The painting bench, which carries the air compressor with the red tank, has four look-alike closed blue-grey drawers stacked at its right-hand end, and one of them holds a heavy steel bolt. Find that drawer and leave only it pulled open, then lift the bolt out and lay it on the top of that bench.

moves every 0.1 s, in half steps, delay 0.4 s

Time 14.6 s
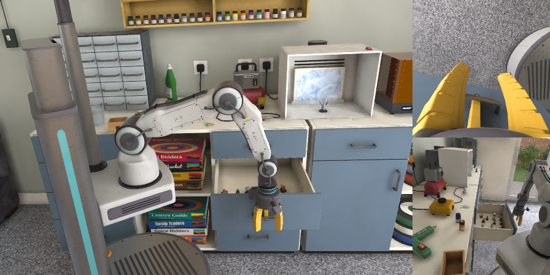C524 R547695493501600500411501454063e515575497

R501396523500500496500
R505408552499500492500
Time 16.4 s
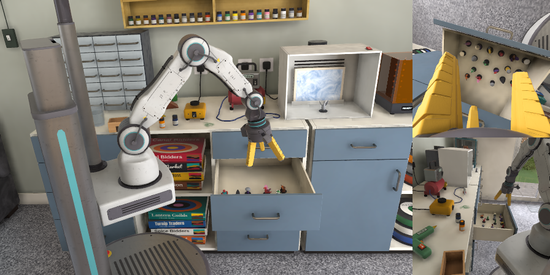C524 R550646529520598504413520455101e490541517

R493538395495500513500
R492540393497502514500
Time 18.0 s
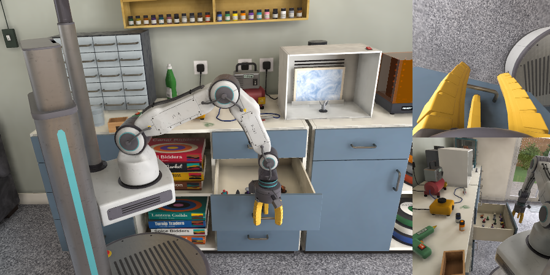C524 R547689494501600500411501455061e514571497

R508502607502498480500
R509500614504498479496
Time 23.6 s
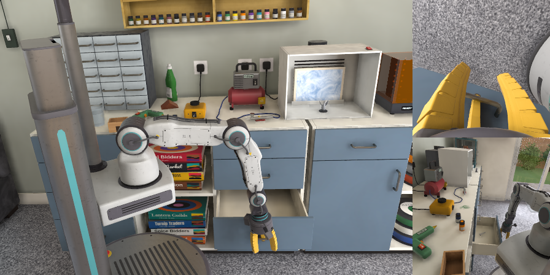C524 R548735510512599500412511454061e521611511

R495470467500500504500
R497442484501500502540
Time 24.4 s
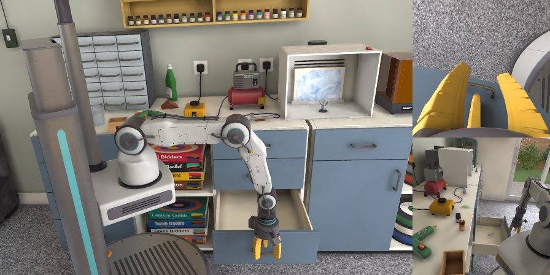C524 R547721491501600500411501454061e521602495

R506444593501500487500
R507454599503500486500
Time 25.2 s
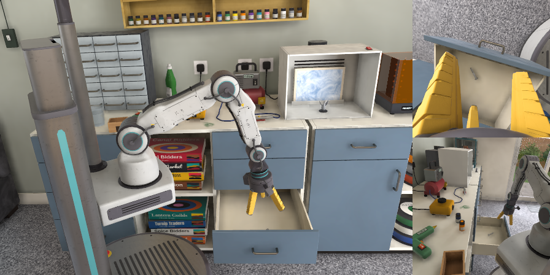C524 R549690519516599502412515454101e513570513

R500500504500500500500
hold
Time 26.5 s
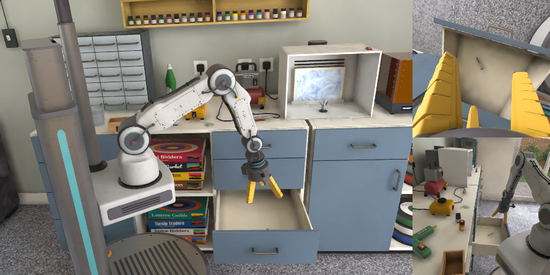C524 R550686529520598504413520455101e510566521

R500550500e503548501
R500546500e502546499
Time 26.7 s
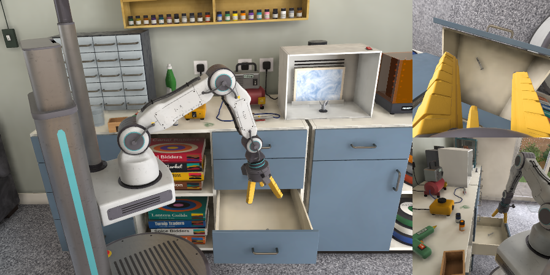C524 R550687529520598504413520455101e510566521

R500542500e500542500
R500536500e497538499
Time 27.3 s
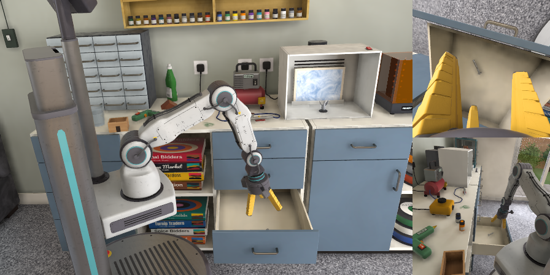C524 R550702529520598504413520455101e511580521

hold
hold
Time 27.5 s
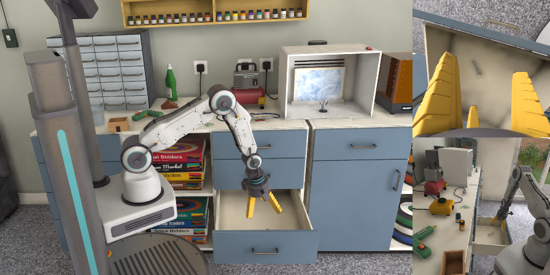C524 R550704529520598504413520455101e510583521

R513508514498496505460
R523520529498492510500
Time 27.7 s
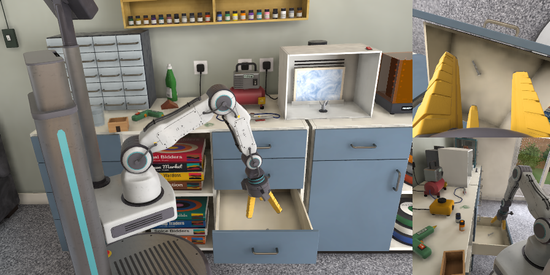C524 R550703529520598504413520455101e510583521

R536540545496486517500
R545556555493484520500
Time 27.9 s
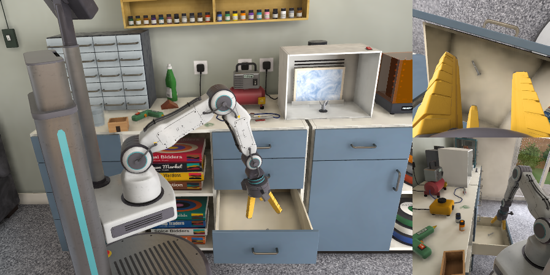C524 R550704529520598504413520455101e510583521

R541572552495484519500
R532582541495486515500
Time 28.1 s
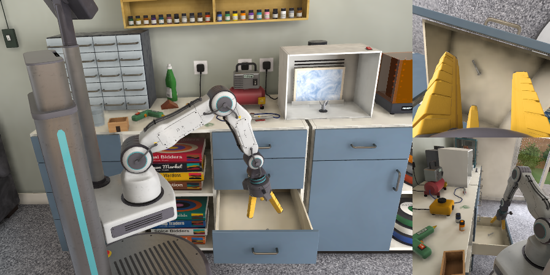C524 R551705531518598504414518453101e511585521

R520574526498490510500
R510556513
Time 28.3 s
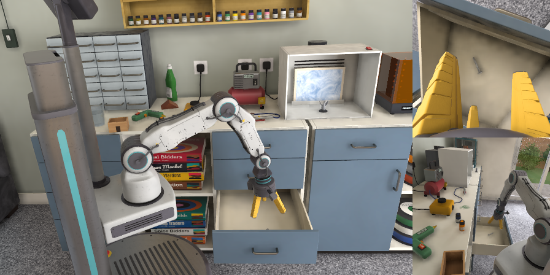C524 R556710536511599503415510448100e513591524

R506528504
hold
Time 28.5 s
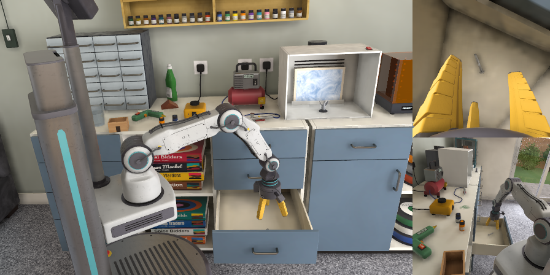C524 R560718542503600501418503443087e516603528

hold
R500498500500500500500
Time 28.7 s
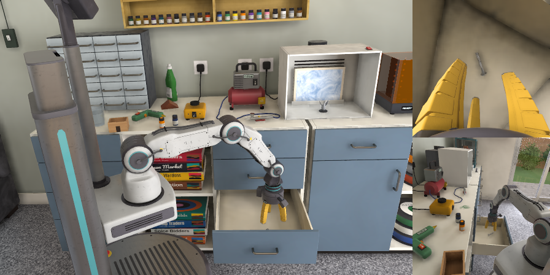C524 R561725544499600500420499440071e518615530

hold
hold
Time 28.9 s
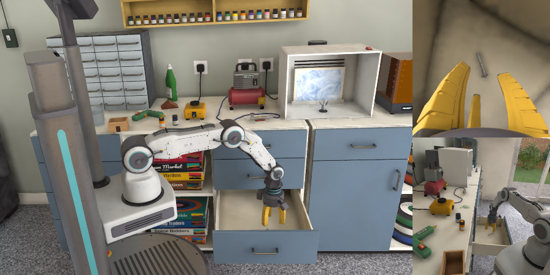C524 R562728544500600500420500440062e518619531

R502514499
R501530497
R499548498
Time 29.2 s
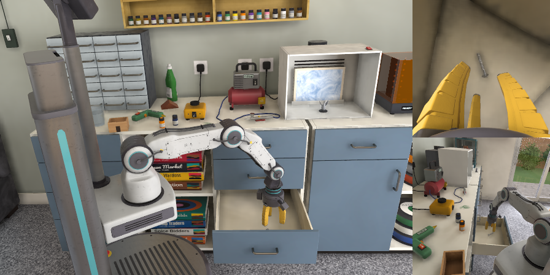C524 R562728544500600500420500440062e518619531

R500556500
R500554500
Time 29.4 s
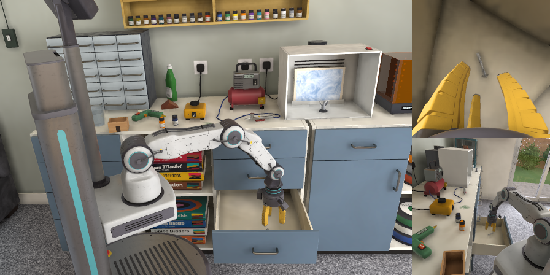C524 R562728544500600500420500440062e518619531

R502544499500498500460
R500534500500498500460
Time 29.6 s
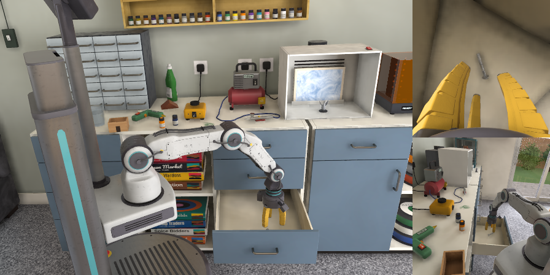C524 R562730544500600500420500440062e518622531

R499524498501500497460
R500512500
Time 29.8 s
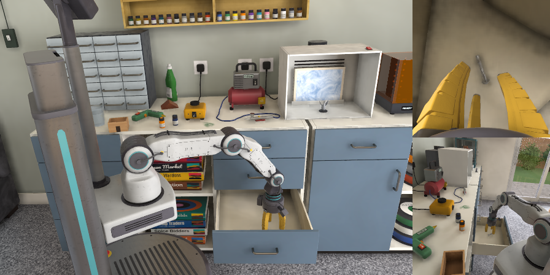C524 R562737544500600500420500440062e518628531

R499504498500500500500
R500500500500500500460
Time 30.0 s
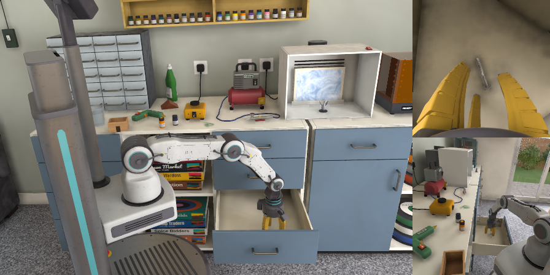C524 R562742544499600500420499440062e517634530

R503500501500500500460
R503502503500500500460
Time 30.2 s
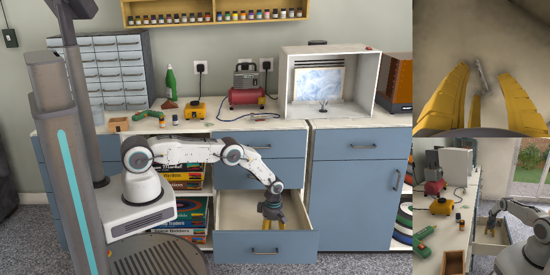C524 R562745544500600500420500440062e517637530

R500502500500500500463
hold
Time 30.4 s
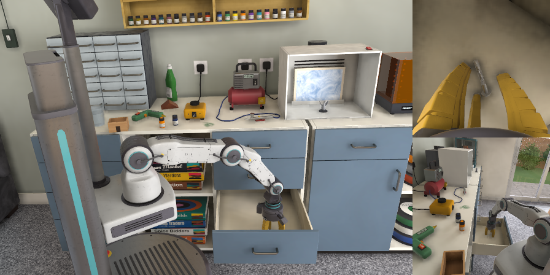C524 R561745544500600500420500440056e517637530

R500498500
hold
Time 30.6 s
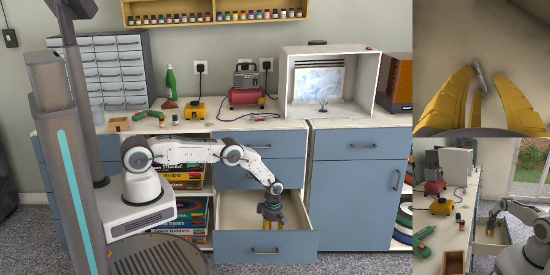C524 R562745544500600500420500440038e517637530

hold
hold
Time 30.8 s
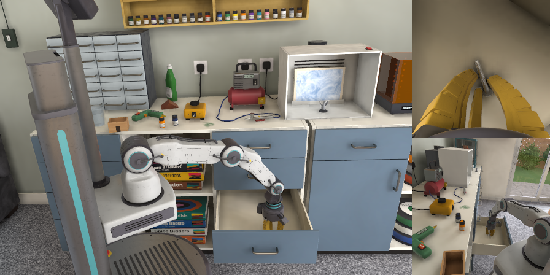C524 R562745544500600500420500440019e517638530

hold
hold
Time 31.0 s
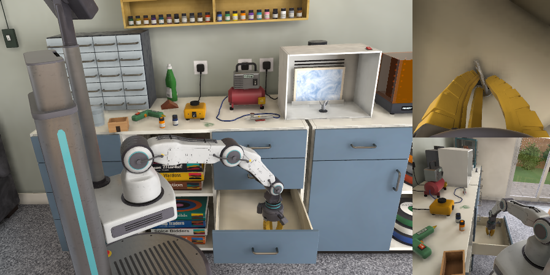C524 R562745544500600500420500440015e517637530

R500484500
R500464500
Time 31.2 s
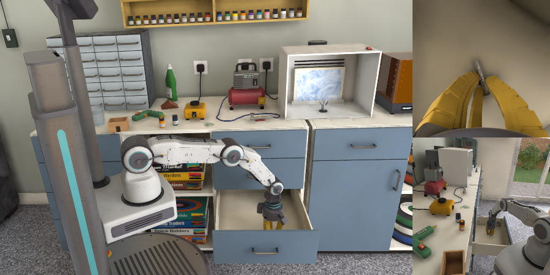C524 R562745544500600500420500440013e517637530

R502436499
R500420500
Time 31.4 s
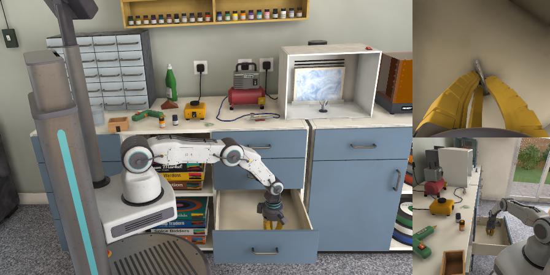C524 R562745544500600500420500440013e517637530

R500428500
R498450501
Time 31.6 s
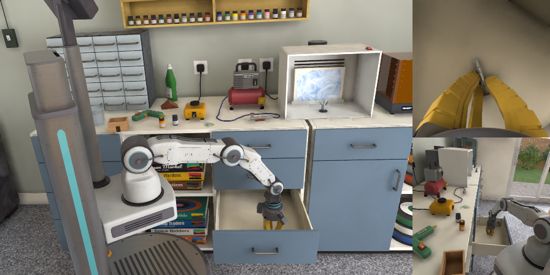C524 R562745544500600500420500440013e517636530

R499476498
hold
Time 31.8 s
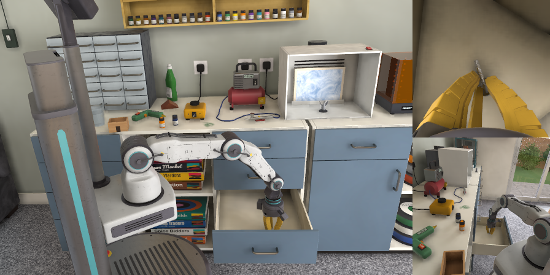C524 R562740544500600500420500440012e518629530

R500500500
hold
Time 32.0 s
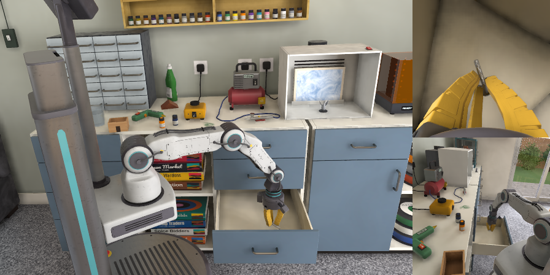C524 R562730544500600500420500440012e518621531

hold
hold
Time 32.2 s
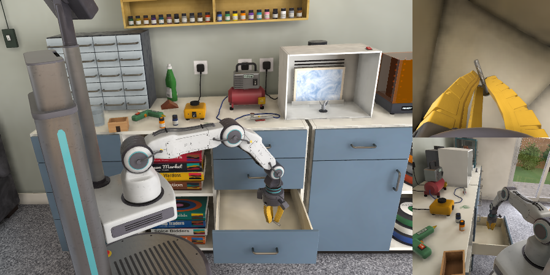C524 R562727544500600500420500440012e518618531

R499480498
R499456498500496500500
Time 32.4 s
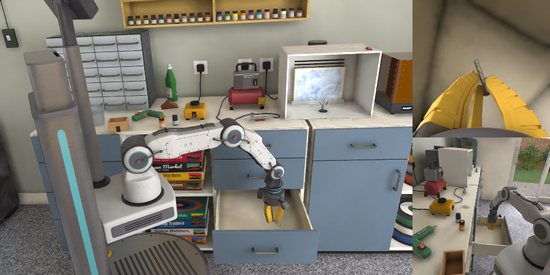C524 R562727544500600500420500440012e518618530

R500426500500494500500
R496406502500492500500
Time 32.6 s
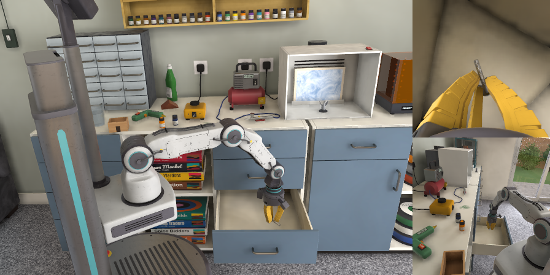C524 R562727544500600500420500440012e518618531

R491394504500490500500
R485394506501488502500
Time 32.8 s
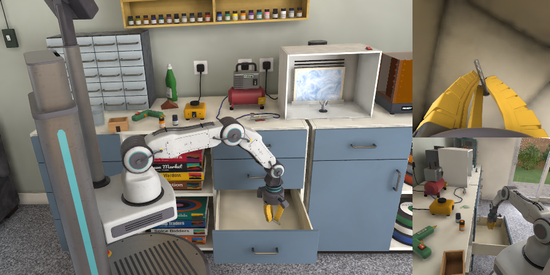C524 R562724544500600500420500440012e518616530

R476394510499484503500
R471396512499482503500
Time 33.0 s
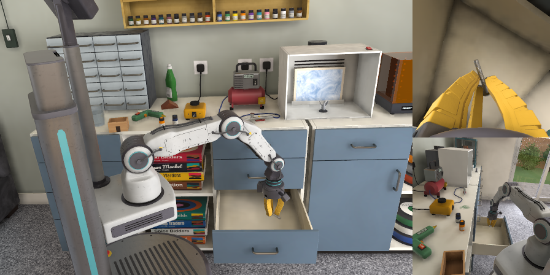C524 R562715544500600500422500438012e517610530

R467398514500482500500
R465400515500482500500
